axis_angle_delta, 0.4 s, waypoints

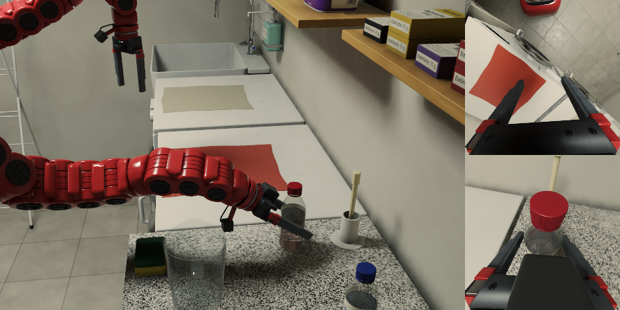R 606 -635 60, 62 -50 -60, -62 -78 0, 80. L 666 -27 249, 0 0 -100, 0 100 0, 80. Camera -188 -1060 688, 70 55 -46, 61 -79 0

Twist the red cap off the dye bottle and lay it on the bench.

right position: 0.0 0.0 -0.4; rotation: -0.28 -0.65 0.71 0.3; gripper: 4.0
left position: 0.0 0.0 0.0; rotation: -0.72 -0.70 -0.02 0.1
